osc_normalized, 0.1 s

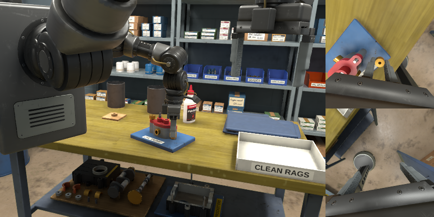R 329 -481 1347, 0 0 -100, 0 -100 0, 110. L 575 -37 1039, 0 0 -100, -75 -66 0, 26. Camera -160 -701 1422, 68 67 -28, 71 -71 3

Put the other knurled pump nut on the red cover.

[0.000, 0.000, 0.000, 0.000, 0.000, 0.000, -1.00, 0.026, 0.017, 0.056, -0.003, 0.002, 0.263, 0.99]
